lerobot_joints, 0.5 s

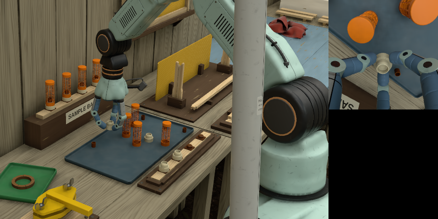R joints -4 41 88 -1 42 -120, 545 41 60, 1 0 -100, -57 82 0, 22, tips 0 -19 146, 16 9 146, -16 9 146. Torso joints 277. Base. Camera -594 898 776, 66 -62 -42, -66 -75 7
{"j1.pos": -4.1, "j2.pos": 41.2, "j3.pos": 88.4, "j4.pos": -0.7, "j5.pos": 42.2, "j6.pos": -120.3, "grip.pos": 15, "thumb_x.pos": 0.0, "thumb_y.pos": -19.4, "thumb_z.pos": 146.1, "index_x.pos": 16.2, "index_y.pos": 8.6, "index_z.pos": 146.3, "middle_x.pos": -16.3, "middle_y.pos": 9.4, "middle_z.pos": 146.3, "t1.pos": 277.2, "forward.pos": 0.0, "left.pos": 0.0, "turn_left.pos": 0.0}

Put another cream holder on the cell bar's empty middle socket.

{"j1.pos": 0.2, "j2.pos": 29.7, "j3.pos": 102.2, "j4.pos": 0.2, "j5.pos": 40.2, "j6.pos": -115.6, "grip.pos": 5, "thumb_x.pos": 0.0, "thumb_y.pos": -11.0, "thumb_z.pos": 142.4, "index_x.pos": 5.3, "index_y.pos": 3.7, "index_z.pos": 141.4, "middle_x.pos": -5.3, "middle_y.pos": 3.4, "middle_z.pos": 141.3, "t1.pos": 277.2, "forward.pos": -0.1, "left.pos": 0.1, "turn_left.pos": 0.0}
